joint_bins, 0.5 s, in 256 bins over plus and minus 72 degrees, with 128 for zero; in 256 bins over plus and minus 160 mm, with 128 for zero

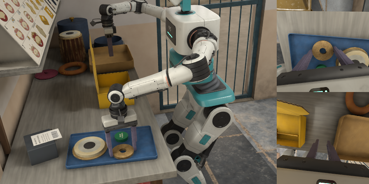R joints 101 57 -91 104 -82 98 -133, 445 -287 162, -1 -1 -100, 1 -100 1, 34. L joints 102 68 -118 84 -83 73 -67, 465 475 19, 0 0 -100, 98 17 0, 88. Torso joints 300. Base. Camera 503 1495 803, -10 -88 -46, -99 15 -6

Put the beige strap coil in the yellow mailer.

128 128 128 128 128 128 128 67 142 125 130 145 129 140 129 155 127 128 128 128
